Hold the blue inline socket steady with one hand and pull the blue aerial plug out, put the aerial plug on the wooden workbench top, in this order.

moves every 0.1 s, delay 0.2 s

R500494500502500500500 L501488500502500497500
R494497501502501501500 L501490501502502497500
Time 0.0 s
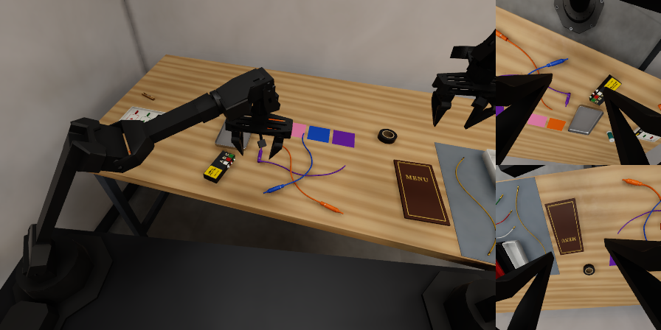C548 R616603373500600498400501510066 L504626371498600499401498510066

R484503503501503501500 L501494501503505496500
R469512506500506502500 L502499501505510495500
R454522508498508502500 L502502501507513494497
R444528509497510503500 L504500501508516492500
R440530509496511504497 L505500499508517491497
R440530509496511504500 L506500499508518491500
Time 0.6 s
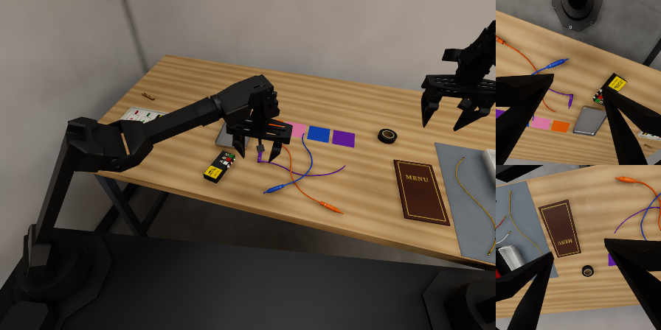C548 R610606375499600498401500516066 L505631372499600501402499518063

R440530509496512504500 L505501499508518491500
R440528510497513504500 L506501500509518492500
R440526512497513505495 L506501501509517492495
R440525512498514505500 L507501502509517491500
R441525511497514505500 L508501502508518491500
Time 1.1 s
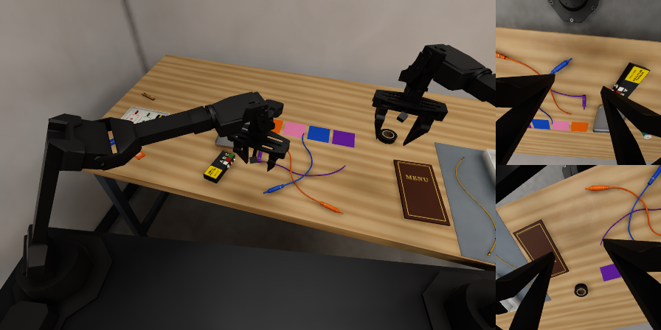C548 R587620377495599490406498534063 L506639373507599508409503541060

R440526511497516506500 L508501502508518491500
R440526510497516506495 L508501502508518491497
R440527511496518507500 L508501502508517491500
R440528510496519507500 L508500503508517491500
R442528510495520507500 L508500503508517491500
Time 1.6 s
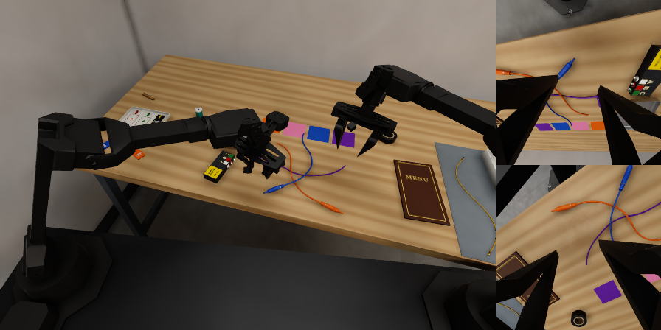C548 R565633381487598485415497553053 L508647373516598513422504562052

R445528509495521507500 L509500505508517491500
R450526508495521508500 L509499506508516491500
R455524506495522508500 L509499507508516491500
R463521505496521508500 L508500508508515491500
R469517503496519507500 L508500507507514492500
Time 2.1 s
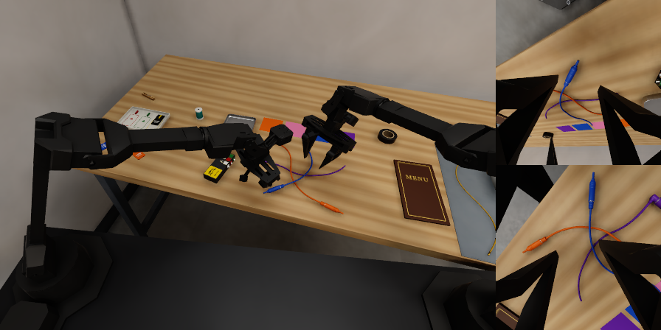C548 R547647383477596481432498573053 L510654373525595516438504578052

R477512502497516506500 L507499507506512493500
R484510499497513505500 L506498506505509494500
R490506499498509503500 L505498505503506496500
R493501499 L503497504502503497500
R495497499499503502500
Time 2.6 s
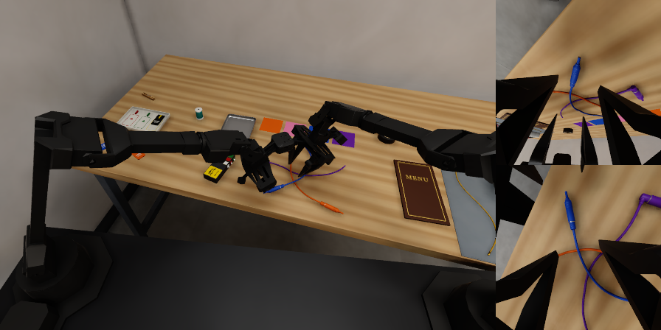C548 R535657384465592482455500589053 L513658375536592517457501590052

hold
hold
R496496499501500501474 L501495503501499498475
R491501495 L503501500501498498500
R486507490502498501500 L505507497501496498500
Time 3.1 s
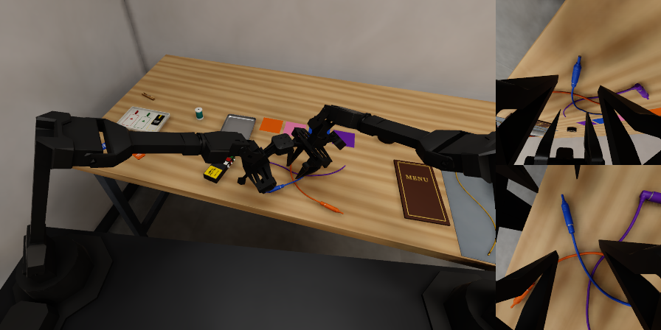C548 R534659384463591482459501591053 L514658375538591517459500591052

R481514486502497501500 L508514496502494498500
R479518485502496501500 L511516496502494497500
R481517488 L514511497
R486513492502498502500 L515504500502499496500
R491508495 L514498503
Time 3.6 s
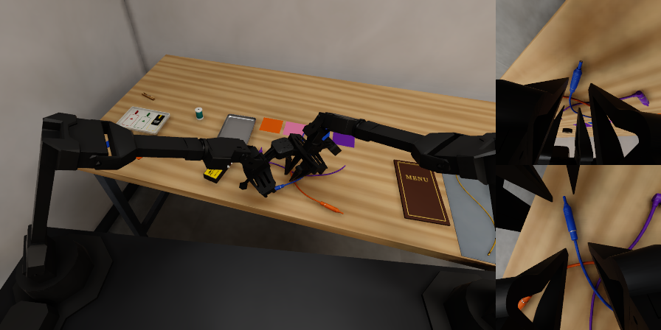C548 R531663382463591482458501591027 L514662375538590520454500589027

R494503498 L514492505
L512490504502500496500
hold
hold
R496495499 L508488502502500497473
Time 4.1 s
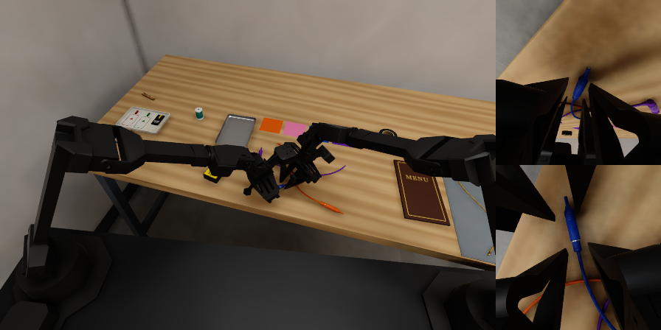C548 R527669379463591483457499590027 L517668375538590521452500588027

hold
hold
hold
hold
hold
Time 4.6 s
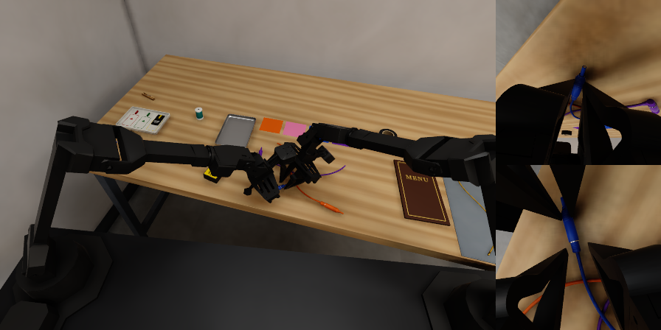C548 R527669379463591483457499590027 L517668375538590521452500588011

hold
hold
R496494499501499501473
hold
hold
R496494499
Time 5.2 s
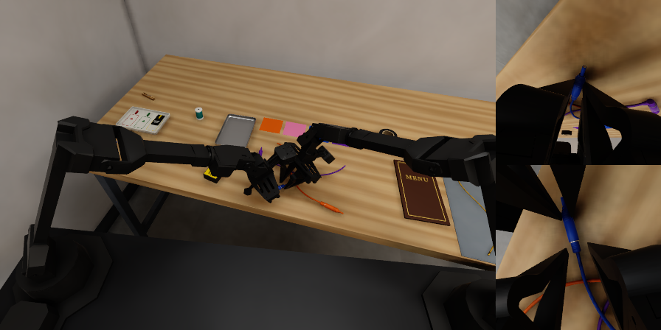C548 R527669379463591483457499590012 L517668375538590521452499588011

hold
hold
hold
hold
R499486503502500502500 L509479501502500496500
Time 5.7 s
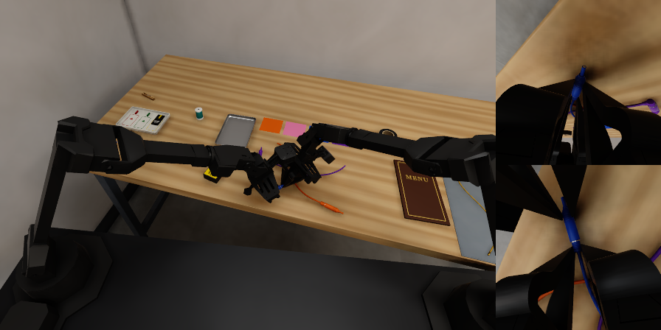C548 R527669379463591483457500590009 L517668375538590521452499588011

R503479507503500502500 L509471502502500495500
R507476509 L509468502
R511475512 L509466502
R516475516
R521477519504501502500 L507470503
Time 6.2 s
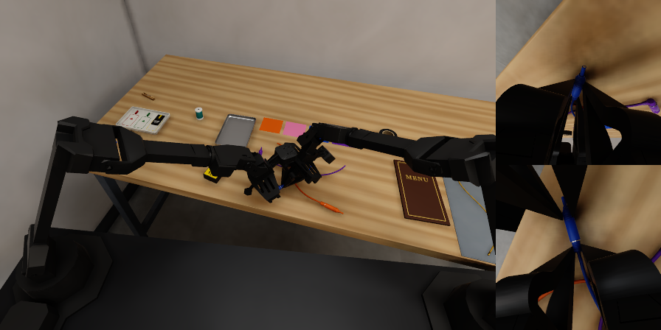C548 R528669378463591482456500590009 L517667375538590521452500588011

R527480521
R533481524 L505475503
R539484528 L504477503502500496500
R544486532
R546487534
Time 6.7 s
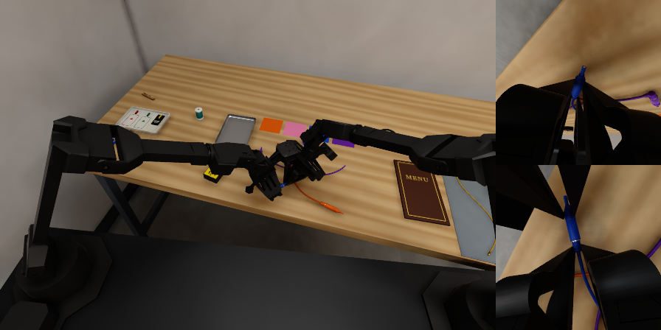C548 R529666378462591481452499588009 L519664374540589522453500588012

R546488534
R542488533
hold
hold
hold
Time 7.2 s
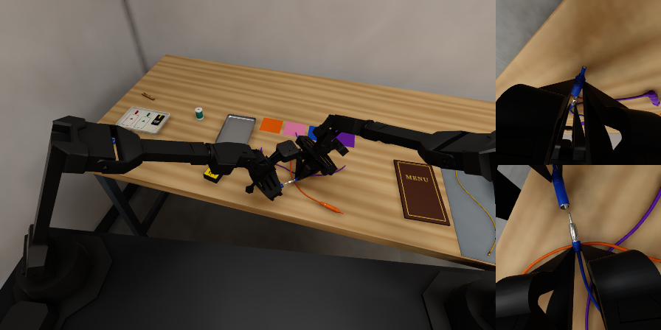C548 R541666385463591482456499590009 L519664374540589521453500588012

hold
hold
R502483499 L500492503501500498500
R509482497503500502500 L498502502501500499500
R517483495 L498508502500500500500
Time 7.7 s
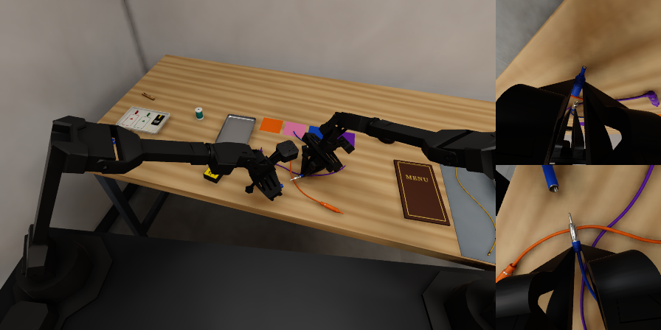C548 R543667387463591483457499590009 L519664374540589521453500588012

R523486496504501503500 L498510502
R523494497503501502500 L499508503
R518500498502501502500 L500504503501499499500
R510501499
R504498501502501502500 L500502503
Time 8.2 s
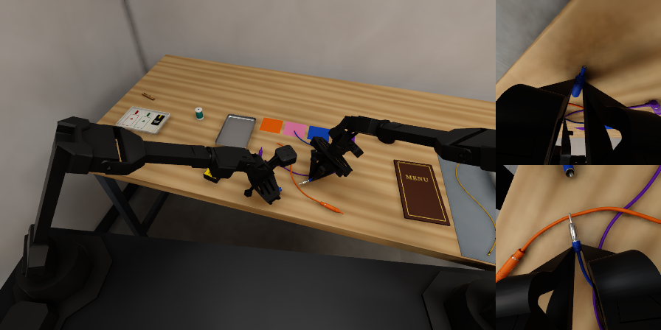C548 R549667384463591483457499590009 L518668374539590521453500588012

R501495502
hold
hold
hold
R497490504502500501500
hold
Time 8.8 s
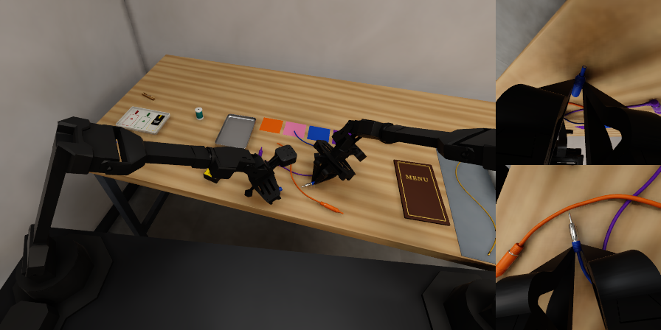C548 R552670383462591483457499591009 L518668374540589522452500588011

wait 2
R497490504502500501514 L499502502500500500511
hold
R497490505
hold
R498485506 L500489502
R500473509504501501500 L499475502501500498500
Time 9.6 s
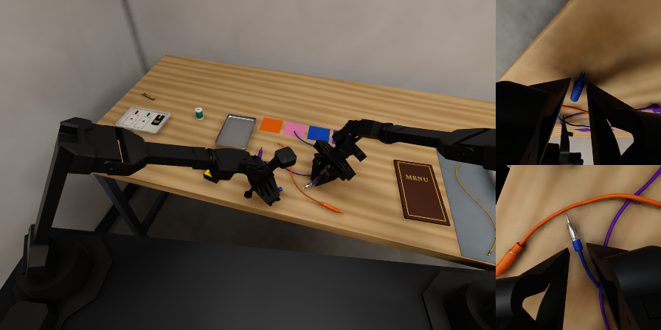C548 R552670382462591482457500590023 L518669374539590521453500588022

R502458512505501501505 L496459501501500497506
R506442514506501502500 L492443498
R510430516506501502527 L490429496502500495522
R514424516 L486424494
R515424515505501502540 L486426494502500496516
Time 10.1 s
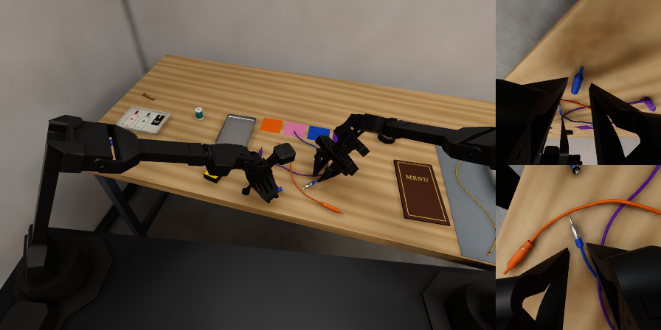C548 R553663383463591482457500590023 L516663373538590520453500588043

R513431512505501502540 L490430495503501495500
R510443509505501502510 L495441497
L498456499
R502471506
L504473502
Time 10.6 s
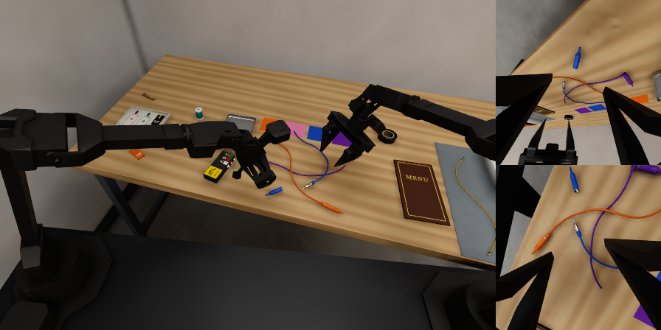C548 R558644386463591483457500590066 L510644370539590521453500588066

hold
hold
hold
hold
hold
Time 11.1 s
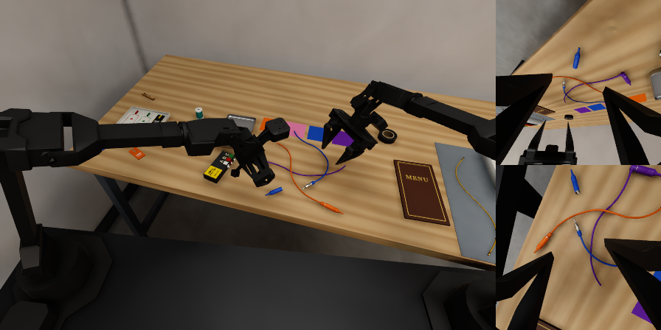C548 R559643386463591483457500590066 L510642370538590521453500588066

hold
hold
hold
hold
hold
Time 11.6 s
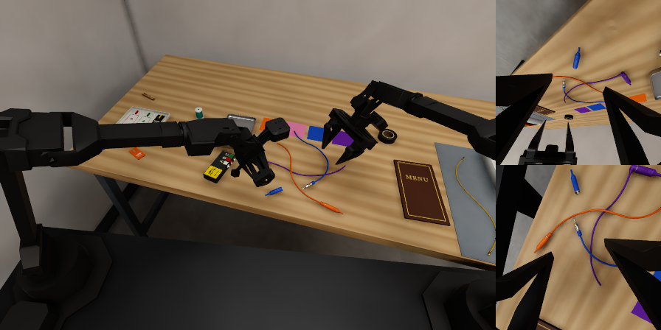C548 R559643386463591483457500590066 L510642370538590521453500588066

hold
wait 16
L505477502
done
